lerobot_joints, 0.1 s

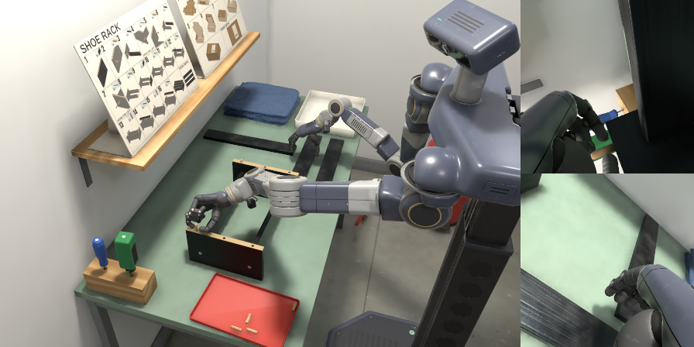R joints 71 23 -40 89 33 -73 -28, 467 -429 68, 0 0 -100, 100 -1 0, 80, tips 15 -1 124, 21 94 125, 4 95 125, -13 95 122, -28 96 107. L joints -2 76 -119 49 26 -82 44, 665 162 141, 16 90 -41, -98 19 2, 7, tips 18 -31 106, 18 -63 108, 7 -43 71, -10 -42 62, -21 -39 57. Torso joints 638. Base. Camera 205 1004 1093, 23 -75 -62, -95 -30 0
{"right_j1.pos": 71.1, "right_j2.pos": 22.8, "right_j3.pos": -40.3, "right_j4.pos": 88.8, "right_j5.pos": 32.6, "right_j6.pos": -73.3, "right_j7.pos": -28.4, "right_grip.pos": 84, "right_thumb_x.pos": 15.3, "right_thumb_y.pos": -0.6, "right_thumb_z.pos": 124.1, "right_index_x.pos": 20.7, "right_index_y.pos": 94.5, "right_index_z.pos": 125.4, "right_middle_x.pos": 4.1, "right_middle_y.pos": 94.7, "right_middle_z.pos": 125.2, "right_ring_x.pos": -12.6, "right_ring_y.pos": 95.2, "right_ring_z.pos": 121.9, "right_little_x.pos": -27.5, "right_little_y.pos": 96.0, "right_little_z.pos": 106.6, "left_j1.pos": -1.7, "left_j2.pos": 76.4, "left_j3.pos": -118.6, "left_j4.pos": 48.8, "left_j5.pos": 26.5, "left_j6.pos": -81.6, "left_j7.pos": 43.8, "left_grip.pos": 7, "left_thumb_x.pos": 17.9, "left_thumb_y.pos": -31.1, "left_thumb_z.pos": 106.0, "left_index_x.pos": 17.9, "left_index_y.pos": -62.7, "left_index_z.pos": 108.2, "left_middle_x.pos": 6.8, "left_middle_y.pos": -43.2, "left_middle_z.pos": 71.2, "left_ring_x.pos": -9.7, "left_ring_y.pos": -41.6, "left_ring_z.pos": 61.8, "left_little_x.pos": -21.3, "left_little_y.pos": -39.1, "left_little_z.pos": 56.7, "t1.pos": 637.8, "forward.pos": 0.0, "left.pos": 0.0, "turn_left.pos": 0.0}

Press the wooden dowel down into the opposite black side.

{"right_j1.pos": 71.1, "right_j2.pos": 22.8, "right_j3.pos": -40.3, "right_j4.pos": 88.8, "right_j5.pos": 32.6, "right_j6.pos": -73.4, "right_j7.pos": -28.4, "right_grip.pos": 84, "right_thumb_x.pos": 15.3, "right_thumb_y.pos": -0.5, "right_thumb_z.pos": 124.1, "right_index_x.pos": 20.6, "right_index_y.pos": 94.5, "right_index_z.pos": 125.4, "right_middle_x.pos": 4.1, "right_middle_y.pos": 93.9, "right_middle_z.pos": 125.2, "right_ring_x.pos": -12.6, "right_ring_y.pos": 95.1, "right_ring_z.pos": 122.0, "right_little_x.pos": -27.4, "right_little_y.pos": 96.2, "right_little_z.pos": 106.9, "left_j1.pos": -1.7, "left_j2.pos": 76.4, "left_j3.pos": -118.7, "left_j4.pos": 48.8, "left_j5.pos": 26.5, "left_j6.pos": -81.6, "left_j7.pos": 43.8, "left_grip.pos": 7, "left_thumb_x.pos": 17.9, "left_thumb_y.pos": -31.7, "left_thumb_z.pos": 106.7, "left_index_x.pos": 17.8, "left_index_y.pos": -63.0, "left_index_z.pos": 108.2, "left_middle_x.pos": 5.8, "left_middle_y.pos": -43.5, "left_middle_z.pos": 73.7, "left_ring_x.pos": -9.7, "left_ring_y.pos": -41.5, "left_ring_z.pos": 64.3, "left_little_x.pos": -21.4, "left_little_y.pos": -38.8, "left_little_z.pos": 58.3, "t1.pos": 637.8, "forward.pos": 0.1, "left.pos": 0.0, "turn_left.pos": 0.0}
